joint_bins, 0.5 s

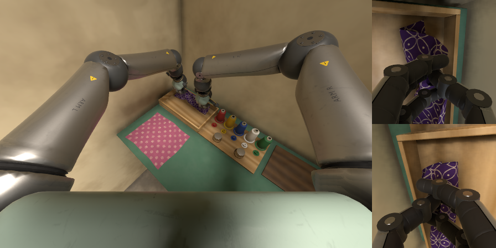R joints 100 11 -120 82 -67 -9 24, 650 -114 896, 34 -18 -92, -67 65 -37, 0, tips 0 -1 143, 23 -11 142, 0 12 150, -23 -10 141. L joints 93 0 -124 46 -46 10 -77, 779 25 895, 40 -13 -91, 64 -67 38, 0, tips 0 2 143, 23 8 142, 0 -12 150, -23 9 142. Torso joints 739. Base. Head 0 56. Camera 125 0 1456, 56 0 -83, 0 -100 0

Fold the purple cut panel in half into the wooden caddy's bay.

127 126 126 125 130 131 126 0 128 128 128 128 128 128 128 128 128 128 128 128 126 127 127 125 128 130 127 1 128 128 128 128 128 128 128 128 128 128 128 128 127 128 128 128 128 128
